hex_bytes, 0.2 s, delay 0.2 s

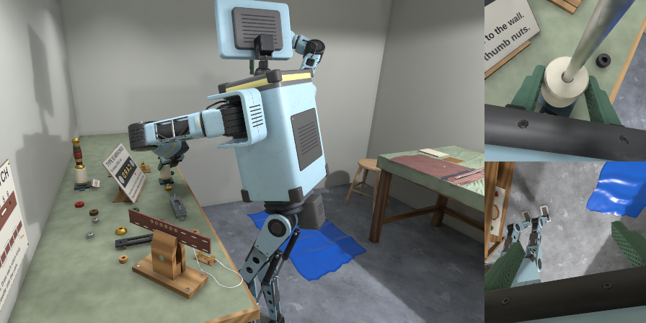R 85 83 1736, 0 100 0, 54 0 84, 110. L -377 541 1451, -48 71 52, 74 1 67, 50. Base. Camera 625, 1 33 94, 100 -2 0

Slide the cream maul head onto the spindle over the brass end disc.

80080080080080080000080080080080080080059B800800800
